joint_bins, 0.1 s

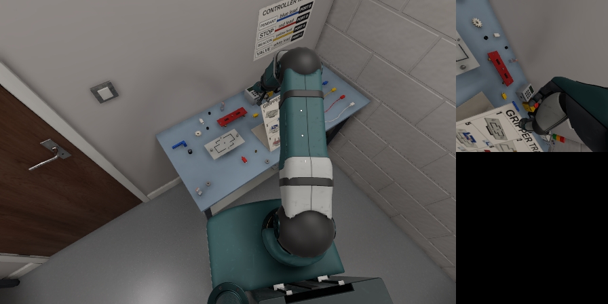R joints 10 64 78 3 -46, 724 -135 292, 4 -45 -89, 89 43 -18, 18, tips 15 24 124, 15 70 125, 6 43 75. Torso joints 936. Base. Camera 5 163 1091, 48 -8 -87, -15 -99 0

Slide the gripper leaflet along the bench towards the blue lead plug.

129 131 129 125 129 26 128 128 128 128 128 128 128 128 128 128 128 128 128
